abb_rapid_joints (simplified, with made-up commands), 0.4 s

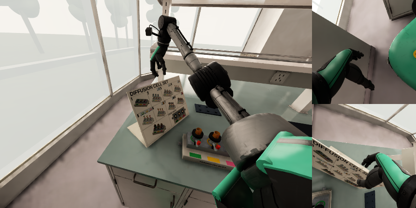R joints 101 31 -42 39 50 -110 -14, 595 -378 1166, -40 -12 -91, 89 18 -42, 50, tips 15 14 124, 24 80 125, 6 79 125, -10 41 66, -21 39 59. L joints -26 10 1 62 3 -1 -4, 131 312 419, -13 16 -98, -99 7 14, 96, tips 15 12 123, 21 -106 124, 4 -106 125, -13 -107 122, -28 -104 102. Torso joints 264. Base. Head -32 28. Camera 124 -48 1338, 70 -47 -55, -53 -85 5
T_ROB_R: MoveAbsJ [100.5,30.9,-42.0,39.3,50.5,-110.2,-14.0], v10, fine, tool0;
T_ROB_R: g_MoveTo 49.9;
T_ROB_R: Set_thumb [14.9,14.4,124.4];
T_ROB_R: Set_index [23.6,79.5,125.4];
T_ROB_R: Set_middle [6.4,79.1,125.4];
T_ROB_R: Set_ring [-10.2,40.7,65.6];
T_ROB_R: Set_little [-21.2,38.6,59.2];
T_ROB_L: MoveAbsJ [-25.6,9.5,0.6,61.6,3.5,-1.0,-4.1], v10, fine, tool0;
T_ROB_L: g_MoveTo 96.0;
T_ROB_L: Set_thumb [15.0,12.0,123.1];
T_ROB_L: Set_index [21.1,-105.7,124.2];
T_ROB_L: Set_middle [4.0,-106.2,125.3];
T_ROB_L: Set_ring [-12.5,-106.9,121.5];
T_ROB_L: Set_little [-28.1,-104.4,102.2];
Set_torso [264.3];
Set_base [0.0,0.0,0.0];
Set_head [-32.0,28.1];

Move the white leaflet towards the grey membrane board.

T_ROB_R: MoveAbsJ [91.3,34.7,-39.9,49.0,51.9,-108.3,-10.0], v150, fine, tool0;
T_ROB_R: g_MoveTo 50.0;
T_ROB_R: Set_thumb [14.9,14.2,124.3];
T_ROB_R: Set_index [23.6,79.3,125.4];
T_ROB_R: Set_middle [6.5,79.0,125.4];
T_ROB_R: Set_ring [-10.3,40.7,64.9];
T_ROB_R: Set_little [-21.0,38.6,58.4];
